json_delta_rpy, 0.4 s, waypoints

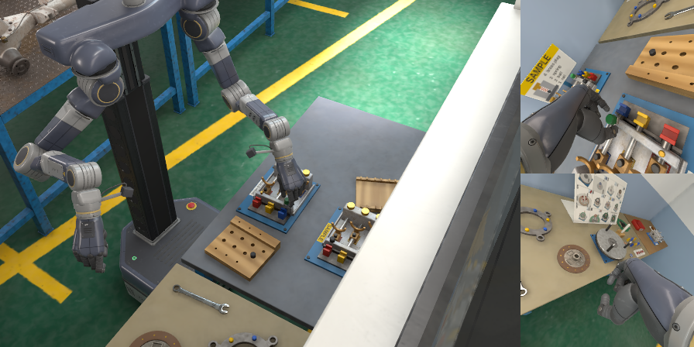R 356 -521 221, 0 0 -100, 67 -75 0, 10, tips 18 29 106, 18 65 108, 6 43 74, -10 40 66, -21 39 59. L 542 51 73, 0 -1 -100, -88 47 0, 19, tips 16 -23 124, 15 -71 126, 7 -43 72, -10 -39 63, -21 -39 57. Base. Camera 1179 -912 1358, -43 56 -71, 80 60 -2

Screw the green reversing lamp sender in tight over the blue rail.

{"right": {"position": {"x": -0.2, "y": -0.2, "z": -0.2}, "rotation": {"roll": 0.0, "pitch": -0.1, "yaw": 0.0}, "thumb": {"thumb_x": 0.0, "thumb_y": 0.1, "thumb_z": 0.0}, "index": {"index_x": 0.0, "index_y": -0.1, "index_z": -0.1}, "middle": {"middle_x": 0.0, "middle_y": 0.2, "middle_z": -0.5}, "ring": {"ring_x": 0.0, "ring_y": 0.1, "ring_z": 0.0}, "little": {"little_x": 0.7, "little_y": -0.4, "little_z": 0.1}}, "left": {"position": {"x": -1.5, "y": 0.4, "z": -2.0}, "rotation": {"roll": 0.5, "pitch": 0.0, "yaw": 50.2}, "thumb": {"thumb_x": -0.5, "thumb_y": 0.4, "thumb_z": 0.0}, "index": {"index_x": -0.2, "index_y": 0.1, "index_z": 0.0}, "middle": {"middle_x": -1.0, "middle_y": -0.4, "middle_z": 1.8}, "ring": {"ring_x": -0.1, "ring_y": -0.2, "ring_z": 1.5}, "little": {"little_x": 0.0, "little_y": 0.0, "little_z": 2.0}}, "base": {"forward": 0.0, "left": -0.1, "turn_left": 0.0}}
